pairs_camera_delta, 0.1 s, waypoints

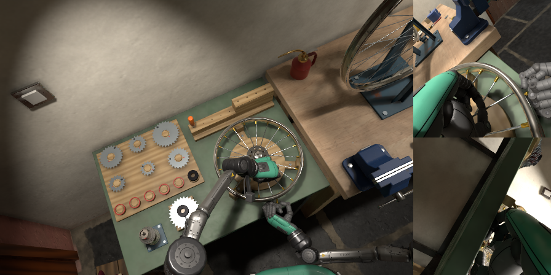R 265 233 1151, 11 -84 53, -99 -4 14, 10, tips 17 29 107, 18 65 108, 6 44 74, -10 40 66, -21 39 60. L 221 154 1112, 15 41 90, -97 26 4, 0, tips 18 -38 106, 19 -51 108, 6 -44 65, -10 -43 57, -21 -41 52. Base. Camera 1181, -11 -39 -91

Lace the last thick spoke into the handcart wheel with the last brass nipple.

R: position x=+0 y=+0 z=+0 grip=-7 thumb thumb_x=+0 thumb_y=+5 thumb_z=+0 index index_x=+0 index_y=-5 index_z=+0 middle middle_x=+0 middle_y=+0 middle_z=+0 ring ring_x=+0 ring_y=+0 ring_z=+0 little little_x=+0 little_y=+0 little_z=+0 | L: position x=+0 y=+1 z=+0 thumb thumb_x=+0 thumb_y=-4 thumb_z=-1 index index_x=+1 index_y=+3 index_z=-2 middle middle_x=+0 middle_y=+0 middle_z=+0 ring ring_x=+0 ring_y=+0 ring_z=+0 little little_x=+0 little_y=+0 little_z=+0 | base forward=+0 left=+0 turn_left=+0.0
